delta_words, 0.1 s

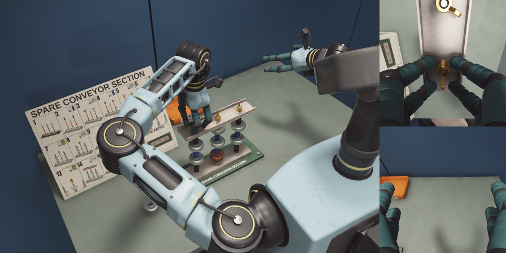R 281 656 1031, -47 44 77, 85 1 52, 112, tips 19 -66 131, 19 66 131, -19 66 131, -19 -66 131. L -10 705 778, -1 100 -1, 52 0 -85, 16, tips 18 16 131, 19 -16 131, -19 -15 131, -19 16 131. Base. Camera 941, -2 68 74, 100 4 0

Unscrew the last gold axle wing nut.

R right 0t500500500i500500500m500500500r500500500 L down 1 tipaway 0 close 2t500498500i500503500m500503500r500497500 B500500500
